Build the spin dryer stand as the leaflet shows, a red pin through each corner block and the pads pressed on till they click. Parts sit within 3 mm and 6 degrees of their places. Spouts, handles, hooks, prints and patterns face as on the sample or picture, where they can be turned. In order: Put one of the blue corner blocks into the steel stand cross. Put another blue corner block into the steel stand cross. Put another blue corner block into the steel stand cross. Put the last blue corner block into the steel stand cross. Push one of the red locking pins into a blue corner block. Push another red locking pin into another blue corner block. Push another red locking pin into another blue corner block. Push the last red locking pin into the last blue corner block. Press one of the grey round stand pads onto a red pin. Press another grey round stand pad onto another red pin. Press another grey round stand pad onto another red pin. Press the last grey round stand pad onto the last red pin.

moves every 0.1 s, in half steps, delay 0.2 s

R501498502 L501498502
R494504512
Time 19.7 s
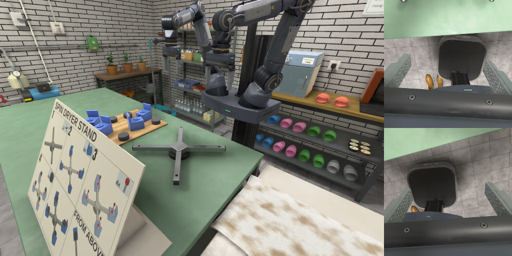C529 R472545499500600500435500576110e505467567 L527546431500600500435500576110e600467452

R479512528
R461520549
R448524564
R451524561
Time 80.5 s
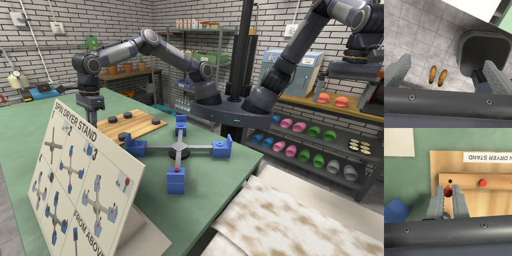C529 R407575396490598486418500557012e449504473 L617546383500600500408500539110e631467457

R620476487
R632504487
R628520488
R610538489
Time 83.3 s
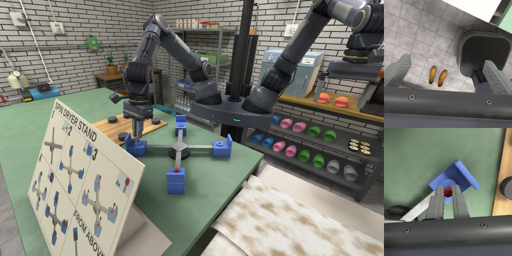C529 R448587391490598485418500557012e459495469 L618546383500600500408500539110e631466457

R501524504
R501506504
R501500504
R501496504
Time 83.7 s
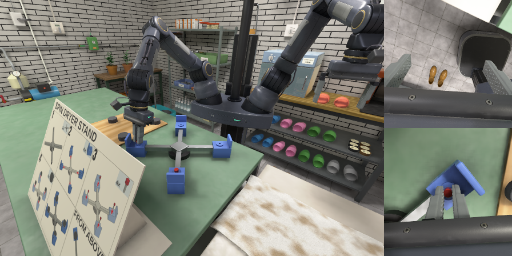C529 R448591390489598485418500557012e459496468 L618546383500600500408500539110e631467457

hold
hold
hold
R501496504500500500512
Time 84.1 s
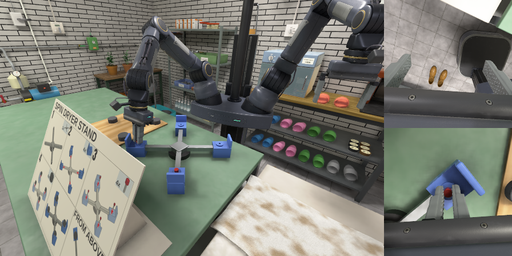C529 R448591391490598486418500557012e459496468 L617546383500600500408500539110e631467457

hold
hold
R500498502
hold
hold
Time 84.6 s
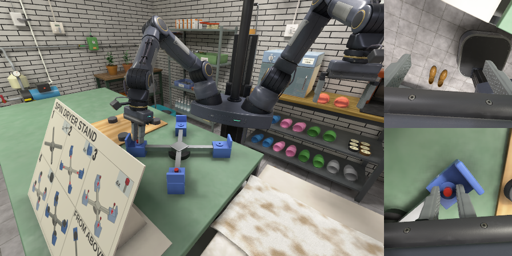C529 R448591391490598486418500557024e459495468 L617546383500600500408500539110e631467457

hold
R500476502
R494452503500500500503
R475428508
R452426516
R419452524e477502530
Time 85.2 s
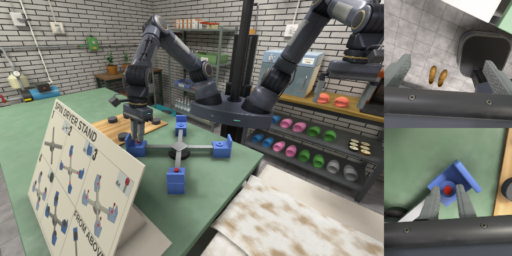C529 R447585391490598486418500557024e459493471 L617546383500600500408500539110e631467457

R396490530e466522524
R380516535e460534517
R380524535e461538511
R384526534e461544507
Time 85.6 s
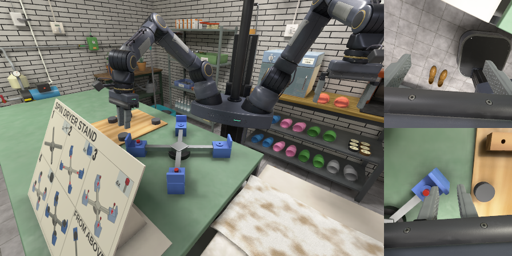C529 R430577396490599486418500557027e454495477 L617546383500600500408500539110e631467457

R386528534e462550505
R394526533e465552500
R404522529e469552497
R430516520
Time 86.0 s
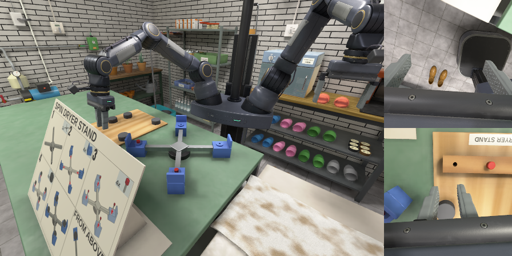C529 R406583403491599486418500557027e446505478 L617546383500600500408500539110e631467457

R452512515
R475504508
hold
hold
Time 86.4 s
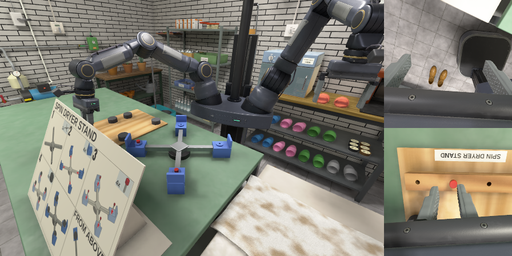C529 R392587407491599486418500557027e442512477 L617546383500600500408500539110e631467457

hold
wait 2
R504498501
hold
hold
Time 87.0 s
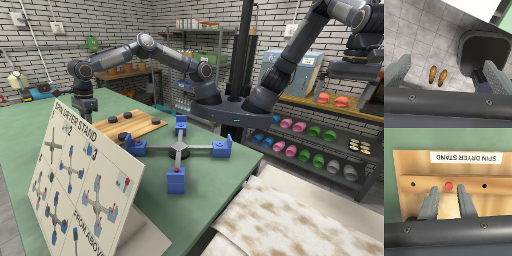C529 R392587407490599486418500557027e442511477 L617546383500600500408500539110e631467457

hold
R500514500
R498530500
R498536500
R498528502
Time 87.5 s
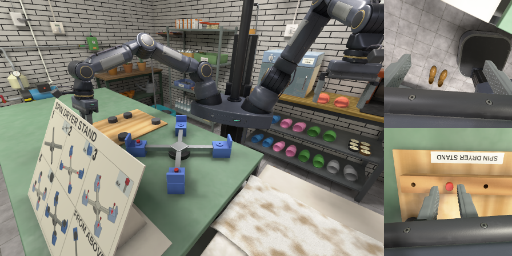C529 R392590406490599486418500557027e442513477 L617546383500600500408500539110e631467457

R500516502
hold
R502498502
R502498502500500502473
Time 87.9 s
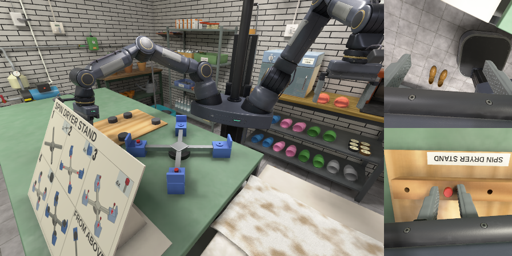C529 R391594406490598486418500557027e441515476 L617546383500600500408500539110e631467457

hold
hold
hold
hold
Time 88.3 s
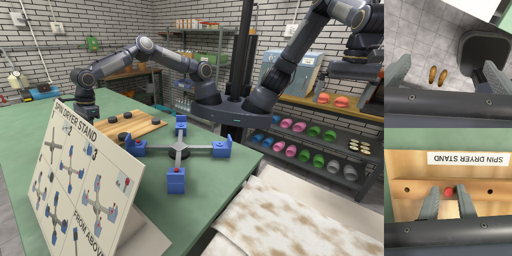C529 R391594406490598486418499557014e442514476 L617546383500600500408500539110e631467457

hold
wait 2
R502476502
R502452502
R506428501
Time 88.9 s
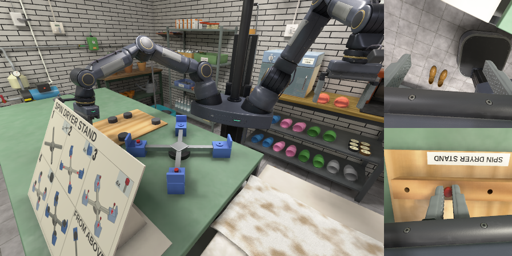C529 R391593407490598486418499557012e442514476 L617546383500600500408500539110e631467457

R516422501
R551432499
R589458499
R616480500e532434531
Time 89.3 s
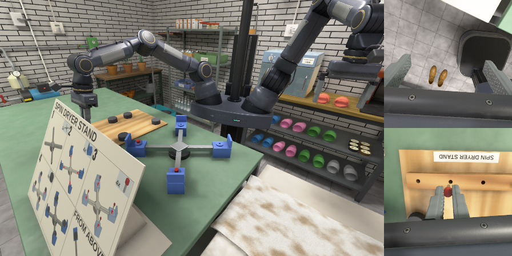C529 R396578406489598486418499557012e445505479 L617546383500600500408500539110e631467457

R625492507e532440531
R624498513
R623500519
R622500525
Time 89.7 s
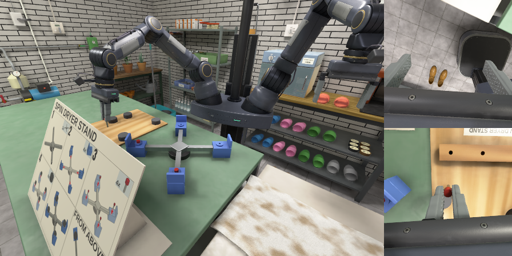C529 R420576407489598486418499557012e453492485 L617546383500600500408500539110e631467457

R623500531
R618500536
R619500540
R618500546
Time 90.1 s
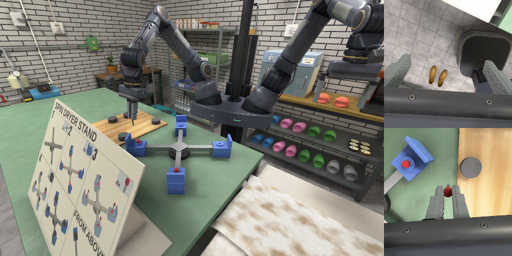C529 R445576413489598486418499557012e461482490 L617546383500600500408500539110e631467457

R614500549
R614500551
R612500549
R606504547
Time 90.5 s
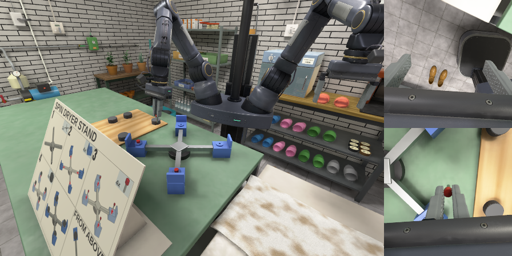C529 R468576422489598486418499557012e470474495 L617546383500600500408500539110e631467457

R590510539e515492504
R559522526
R529528513
R509520507
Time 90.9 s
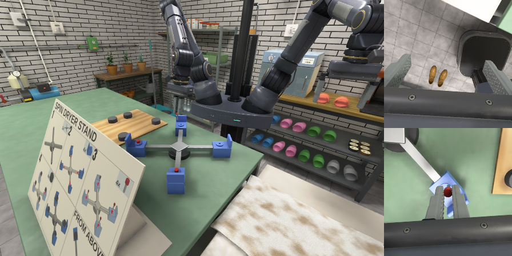C529 R486579430489598486418499557012e474472496 L618546383500600500408500539110e631467457

R503506504
R500500502
hold
R500500502
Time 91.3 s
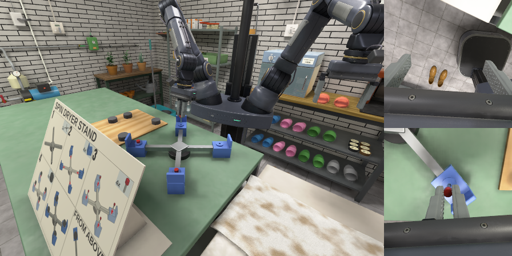C529 R488581430489598486418499557012e473473495 L617546383500600500408500539110e631467457

R499506504
R499514506
R499520506
R501522504
R500528502
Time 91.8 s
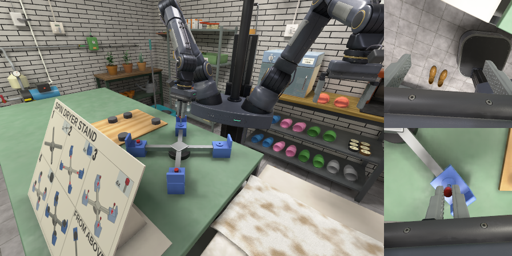C529 R488583431489598486418499557012e473473493 L617546383500600500408500539110e631467457

R500542502
R498552502
R498548502
R498526502
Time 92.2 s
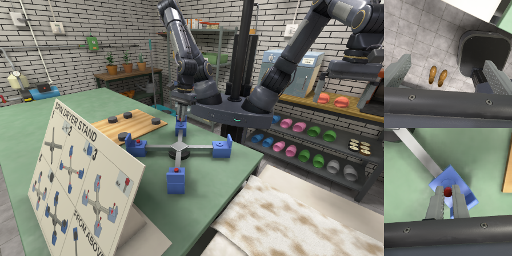C529 R488588431489598486418499557012e472475488 L618546383500600500408500539110e631466457

R500504502
R500500502
R500498502
hold
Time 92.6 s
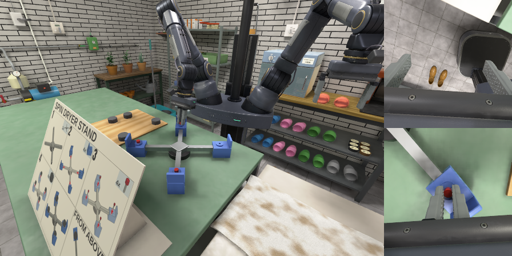C529 R488591431489598486418499557012e472476487 L617546383500600500408500539110e631467457

R500496502
hold
hold
R500498502500500500512
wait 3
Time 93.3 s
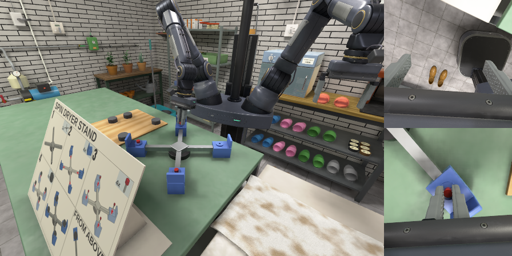C529 R488591431489598486418499557012e472475487 L617546383500600500408500539110e631467457

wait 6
R498500502
hold
R499500504
hold
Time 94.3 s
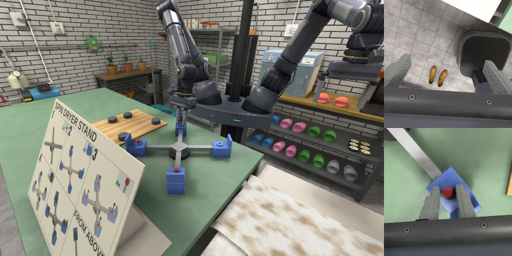C529 R487591431489598486418499557024e471475487 L617546383500600500408500539110e631467457

R500500502
R498496500
R496478501
R484460503498502500503
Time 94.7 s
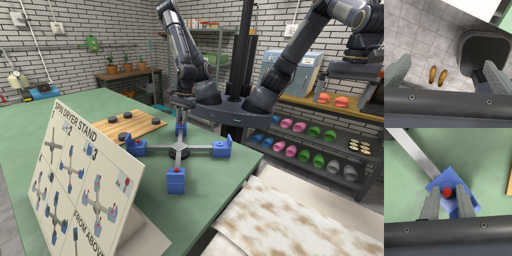C529 R487591431489598486418499557024e471475487 L617546383500600500408500539110e631467457

R449462501496504503500
R411478499496506503500
R384492496496508503500
R374498498496508503500
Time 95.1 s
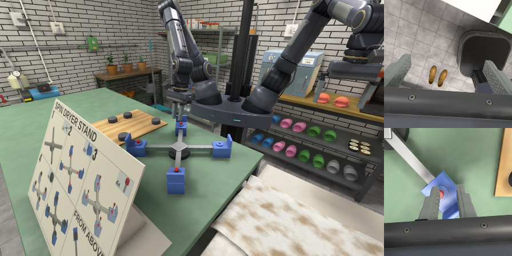C529 R478585431488598485419499559027e471473495 L618546383500600500408500539110e631467457

R370500498495508505500
R372502500495508505500e468518512
R372502498496508503500
R370502498496508503500
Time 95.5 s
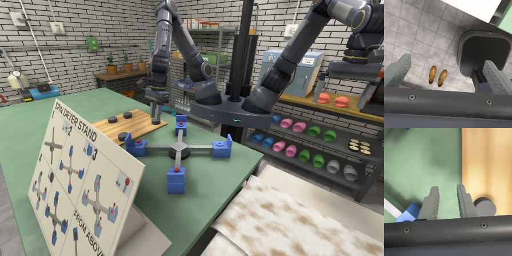C529 R451585430485597483423499564027e466476499 L617546383500600500408500539110e631466457

R370500498495508505500
R374500498495508505500
R372500498495508505500
R372500498497508505500
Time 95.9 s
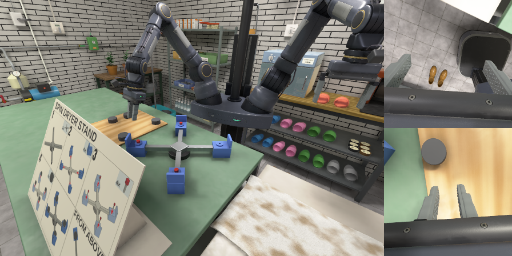C529 R425585429482596481426500568027e459482499 L617546383500600500408500539110e631466457

R370500498497508505500
R372500498495508505500e452556492
R372500498495508505500e452562490
R374500498495508505500e453566484
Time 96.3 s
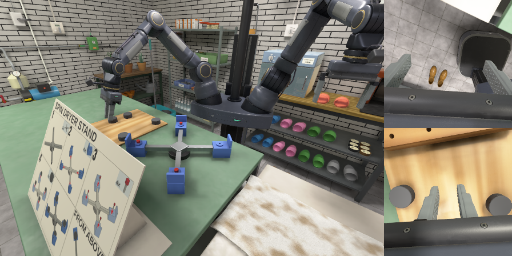C529 R398586429479596479430500572027e449491497 L617546383500600500408500539110e631467457

R384498496497508505500e458566479
R394500498497508505500
R421500500
R447498499499504504500
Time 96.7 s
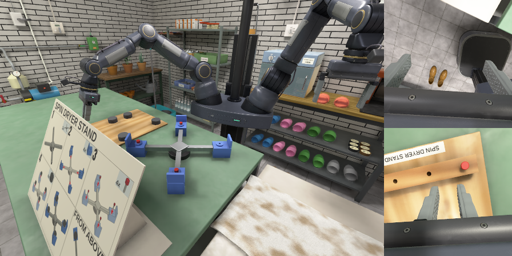C529 R373586428475595478434500575027e440505493 L617546383500600500408500539110e631466457

R473496499
R492496499498500502500
hold
hold
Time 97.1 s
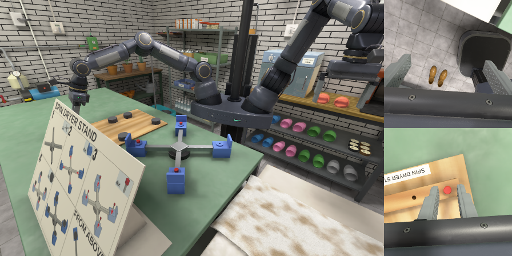C529 R366587428474594478435500576027e438510491 L617546383500600500408500539110e631466457

hold
hold
R502496500
R504496499
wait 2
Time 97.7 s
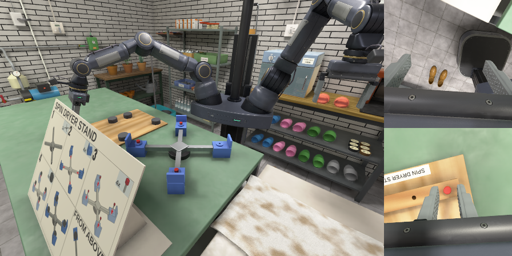C529 R366586428474594478435500576027e438510491 L617546383500600500408500539110e631466457

hold
R502514500
R504530499
R504536501
R502526502
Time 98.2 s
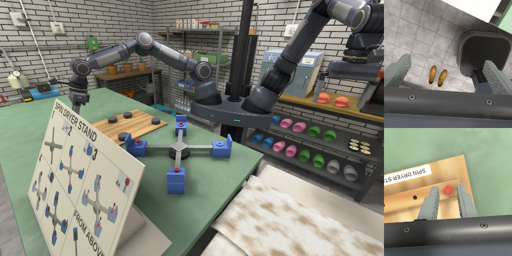C529 R366588427474594478435500576027e438511491 L617546383500600500408500539110e631466457

R502514502
hold
hold
R500498502500500500473
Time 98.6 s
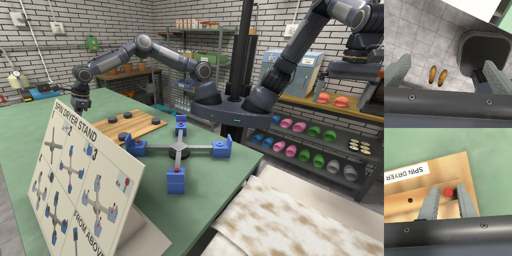C529 R367593427474594478435500576027e437513491 L617546383500600500408500539110e631466457

hold
R502498500
hold
hold
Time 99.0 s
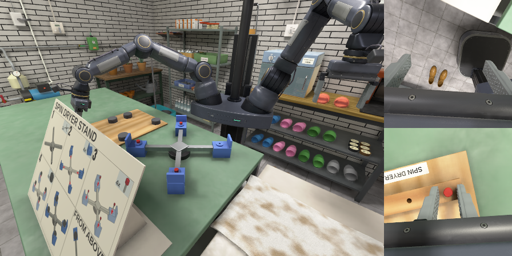C529 R367593428474594478435500576027e437513491 L617546383500600500408500539110e631466457

hold
hold
hold
R502474502
R502448502
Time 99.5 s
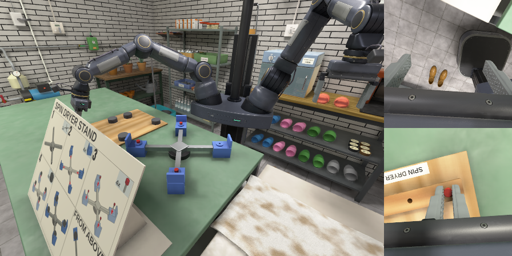C529 R367593427474594478435500576012e437513490 L617546383500600500408500539110e631466457

R502418502500502500500
R507408507
R529398517500504500500
R554396529500504500500
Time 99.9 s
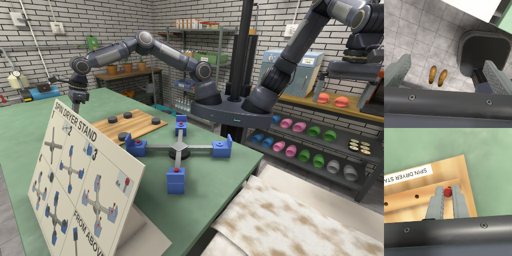C529 R367580428474594478436500577012e440507491 L617546383500600500408500539110e631466457

R581412543500506500500
R600430550
R614448549500504500500e576414564
R619458540500504498500
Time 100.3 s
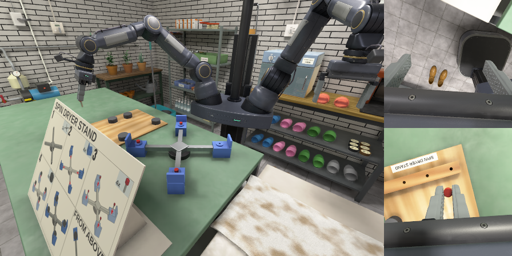C529 R382561435472594479439500579012e452487502 L617546383500600500408500539110e631466457

R625464531502506498500
R629470518502506498500
R631478504
R631486493500504498500
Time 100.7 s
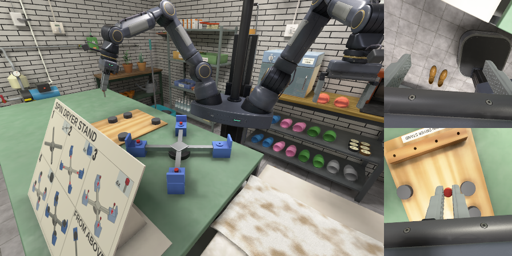C529 R407554442472594480442499581012e469474512 L617546383500600500408500539110e631467457

R630496479500504498500
R627504470500506500500
R623512458
R621516450500504498500
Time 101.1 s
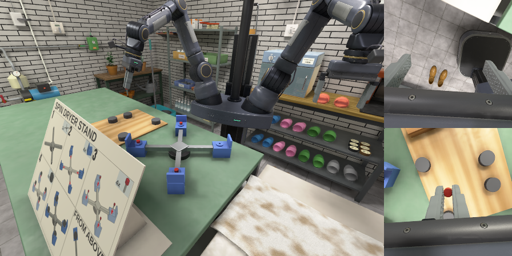C529 R433553438471594481445499583012e479469516 L617546383500600500408500539110e631467457

R618520445500504498500
R618522445500506498500
R614522444500506500500e468518434
R616524443500506500500e470520422
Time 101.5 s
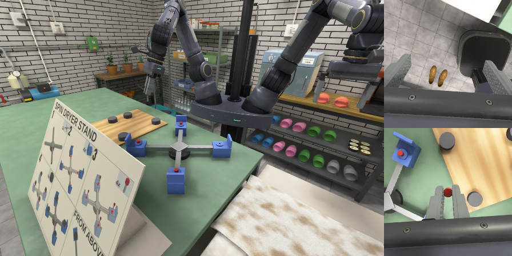C529 R457556427471594483447499585012e476470509 L617546383500600500408500539110e631467457

R614522444e480522410
R618522443498504498500
R614522444498506498500
R614522444500506498500
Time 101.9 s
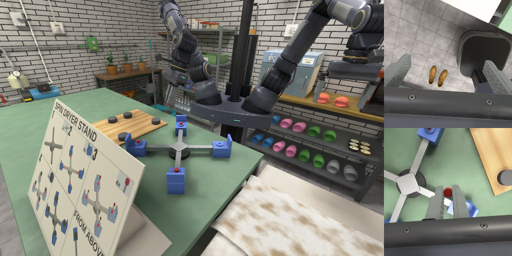C529 R481561415470594484450499587012e472474491 L617546383500600500408500539110e631467457

R616524443500504500500
R612524446500504500500e543534395
R614522446498504500500e553538399
R610524446498506498500e561540408
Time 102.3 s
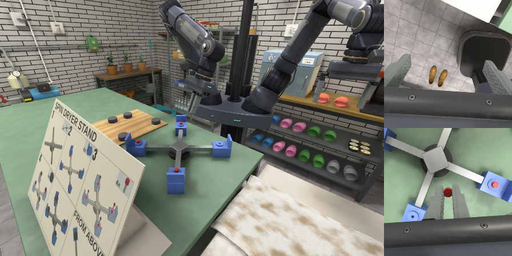C529 R505566403469594485453499589012e479480468 L618546383500600500408500539110e631467457

R595538453
R575554463500504498500
R545558480
R517546493500502500500
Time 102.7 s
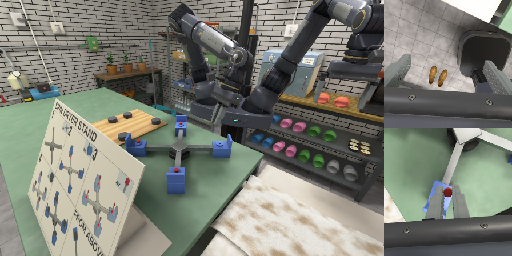C529 R525575392469594486457499590012e492489451 L618546383500600500408500539110e631467457

R502524502
R498508502
hold
hold
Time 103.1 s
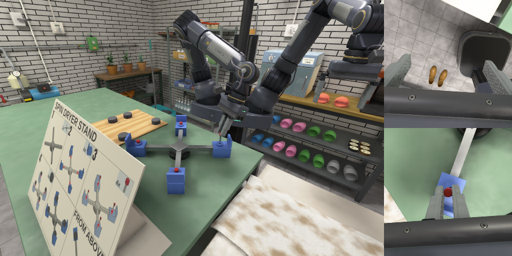C529 R528581391469594486457499590012e494492447 L618546383500600500408500539110e631467457

hold
hold
R497500505
R495500505
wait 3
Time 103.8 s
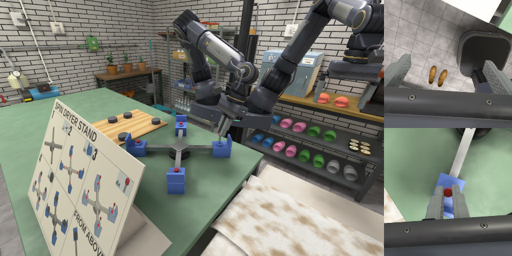C529 R527581392469594486457499590012e494491448 L618546383500600500408500539110e631467457

R501506504499500496500
R501514504499500494500
R501522504
R500524502
R500532502
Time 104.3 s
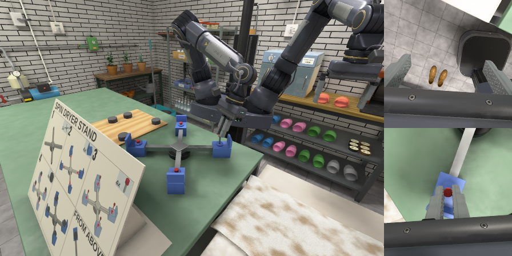C529 R527584392471595486457500590012e493492447 L618546383500600500408500539110e631467457

R498544502e497524482
R498552502
R498548502
R498524502
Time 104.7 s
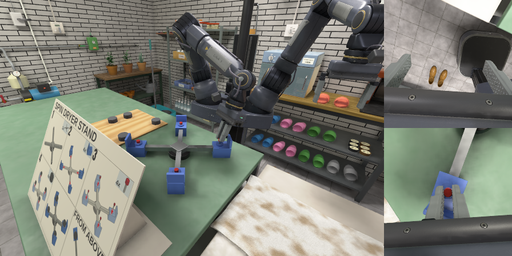C529 R528590392471595486457500591012e493495445 L618546383500600500408500539110e631467457

R498504502
R498500502
R498496502
hold
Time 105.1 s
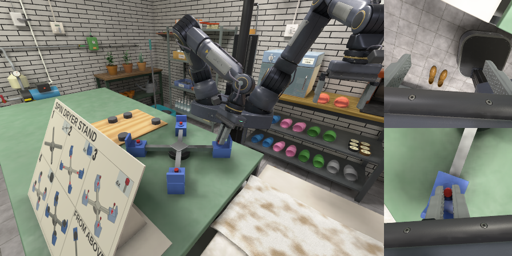C529 R528591392471595486457500590012e494496444 L618546383500600500408500539110e631467457

hold
hold
R498498502498500500512
hold
R498496502500500500500
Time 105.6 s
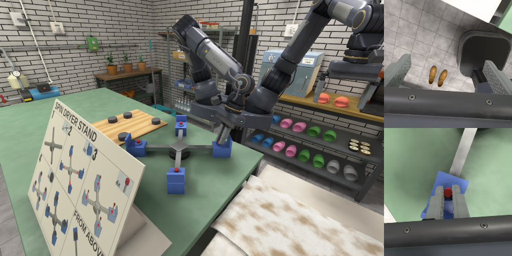C529 R528591392471595486457501590012e493495445 L618546383500600500408500539110e631467457

hold
R498498502
hold
hold
